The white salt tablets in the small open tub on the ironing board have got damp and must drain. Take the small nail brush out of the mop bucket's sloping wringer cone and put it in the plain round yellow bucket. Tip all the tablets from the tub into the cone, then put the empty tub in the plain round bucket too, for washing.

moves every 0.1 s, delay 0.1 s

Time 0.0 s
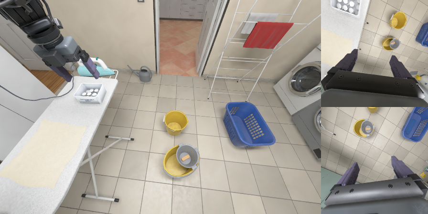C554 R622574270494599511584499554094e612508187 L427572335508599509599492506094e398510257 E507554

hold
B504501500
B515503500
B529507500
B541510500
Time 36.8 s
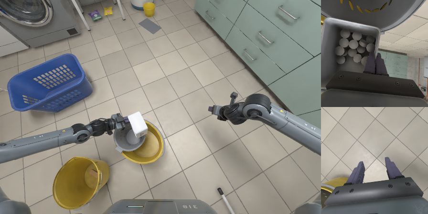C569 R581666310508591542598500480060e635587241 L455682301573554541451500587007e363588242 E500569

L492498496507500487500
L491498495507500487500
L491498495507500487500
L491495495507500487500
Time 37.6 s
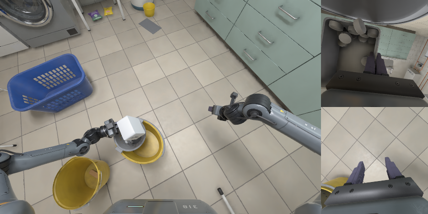C569 R581666310508591542598500480060e635587241 L447679297587512548452500588007e364601235 E500569

L490482495506499487500
L490484495506500488500e506515496
L492486496506500490500
L496492498503500494500
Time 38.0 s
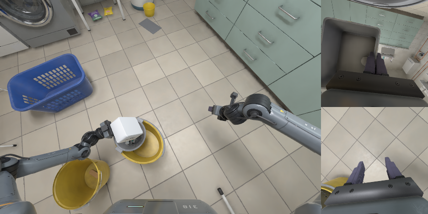C569 R581666310508591542598500480060e635587241 L443671294587491548452501588007e366607232 E500569

L499498500
hold
hold
L500499500501500500500
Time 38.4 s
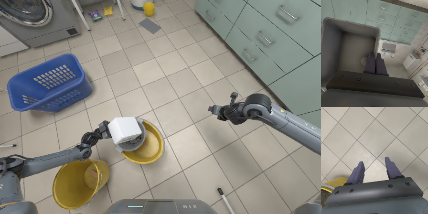C569 R581666310508591542598500480060e635587241 L442669294586485548452501588007e367609232 E500569

hold
hold
L503505502498500503500
L506511504496500507500
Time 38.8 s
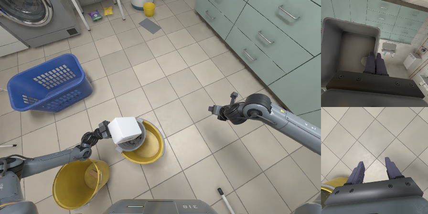C569 R581666310508591542598500480060e635587241 L442669294587485548452500588007e367609232 E500569

L508516506494500511500
L510519506492500514500
L511519506492500515500
L511518506492500516500
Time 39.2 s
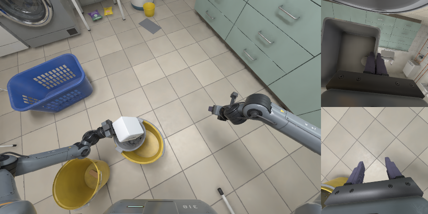C569 R581666310508591542598500480060e635587241 L446676296587505548451500587007e365602235 E500569

L511512507492500516500
L511506507493499516500
L510501506493499517500
L510499505494500517500e496479508
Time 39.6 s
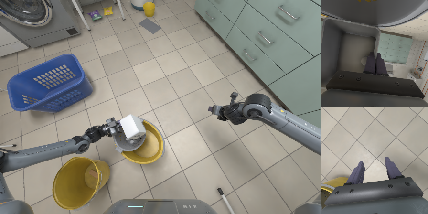C569 R581666310508591542598500480060e635587241 L451681299583528548451498587007e363596238 E500569

L509497505496499516500
L509495505497498516500
L507492502500497516500
L506490501503497516500
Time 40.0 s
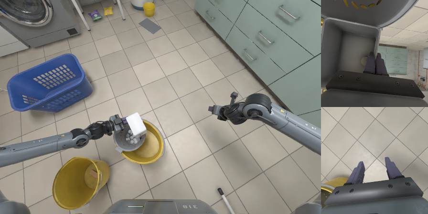C569 R581665310508591542598500480060e635587241 L455680301572552546451491586007e362588240 E500569

L505489500505497516500
L504488501505497516500
L505487501505496516500
L505488501505496516500e506496514
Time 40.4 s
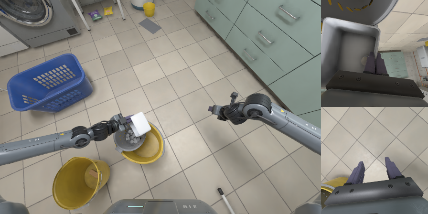C569 R581665310508591542598500480060e635587241 L457675301555565553451473583007e361585241 E500569

L504489501504497515500
L503490501504497514500
L502492500503497510500
L501495500502498506500
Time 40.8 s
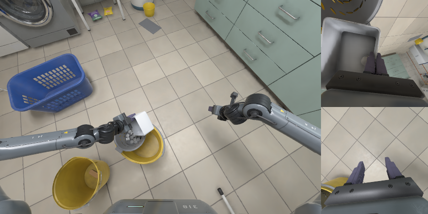C569 R581666310508591542598500480060e635587241 L459670302534572561456455578007e365584249 E500569

L500497500
L500499500500500501500
hold
hold
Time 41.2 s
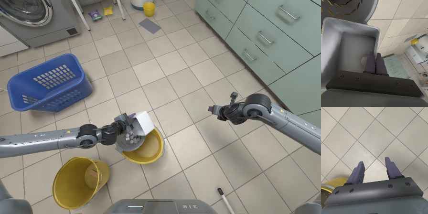C569 R581666310508591542598500480060e635587241 L459669302530573562457452577007e366584250 E500569

L491500499498503502500
L481499498496506506500
L470498496494508509500
L463498496493510510500
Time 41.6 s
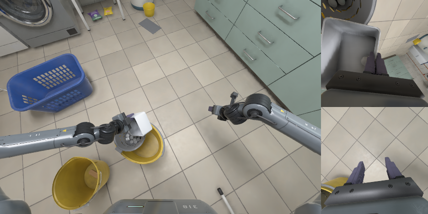C569 R581665310508591542598500480060e635587241 L455669301530576558463453580007e364582247 E500569

L459498495492511511500
L459499495492511512500
L459499495492510513500e494486488
L459499495492511513500e496486491
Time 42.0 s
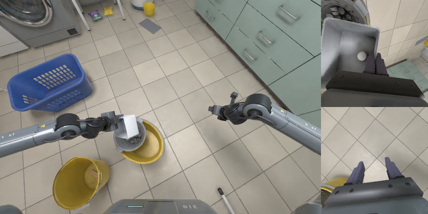C569 R581666310508591542598500480060e636587241 L438668299524586545484458589007e359574239 E500569

L459500496493511513500
L457502497494511513500
L457504496495511514500
L458506496495511514500
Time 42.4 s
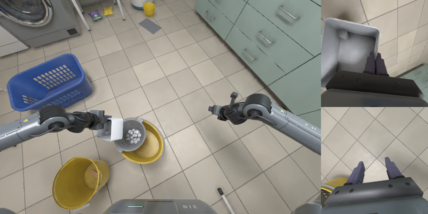C569 R581666310508591542598500480060e635587241 L420668297513594532507466594007e356570234 E500569

L458507497496511514500
L457508497497511514500
L457510497497511514500
L457511497498510515500
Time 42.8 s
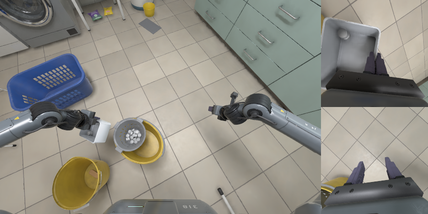C569 R581666310508591542598500480060e635587241 L398672295496597525532477592007e355570230 E500569

L458512498499510515500e498499497
L459515498499511514500e500502495
L459520499499511514500e499507495
L460528497499510514500
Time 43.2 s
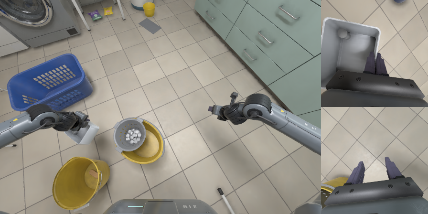C569 R581666310508591542598500480060e635587241 L380678294479594525551488585007e355572228 E500569

L467537498500508511500
L476544499500507508500e505515512
L486549499500504506500e509521520
L495552500500502503500e512527523
